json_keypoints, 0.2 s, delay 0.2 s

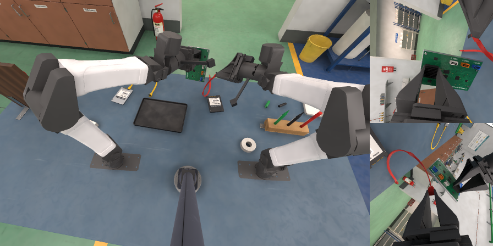R 405 -106 1013, 57 76 -31, -39 58 71, 13. L 445 -14 1078, 86 -37 -35, -36 5 -93, 29. Camera -94 4 1478, 49 3 -87, 7 -100 0
{"right": {"points": [336.5, -197.7, 1050.0, 411.5, -116.1, 1001.0, 398.6, -96.8, 1024.5]}, "left": {"points": [341.3, 29.7, 1120.3, 435.9, -13.2, 1055.3, 453.6, -15.5, 1101.3]}}

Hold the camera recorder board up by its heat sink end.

{"right": {"points": [316.8, -171.3, 1037.6, 396.9, -96.7, 987.0, 393.3, -83.8, 1005.6]}, "left": {"points": [346.7, 33.8, 1123.4, 445.7, -8.7, 1067.2, 458.6, -9.6, 1104.3]}}
